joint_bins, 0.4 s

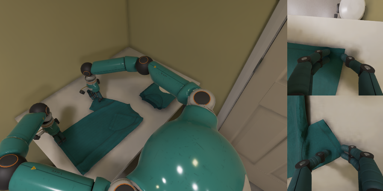R joints 119 37 -91 53 102 -81 41, 655 -97 798, 0 -1 -100, 100 0 0, 28, tips 0 -23 145, 12 22 146, -12 23 146. L joints 124 60 -105 82 -73 70 44, 598 207 799, 1 0 -100, 100 0 1, 28, tips 0 23 145, 12 -21 147, -12 -22 147. Torso joints 360. Base. Camera -24 282 1646, 42 -51 -75, -77 -64 1

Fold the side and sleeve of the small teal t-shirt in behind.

128 128 128 128 128 128 128 34 128 132 127 128 123 127 128 124 127 128 128 128 128 128 128 128 58 128 128 128 128 127 128 128 128 128 128 128 128 128
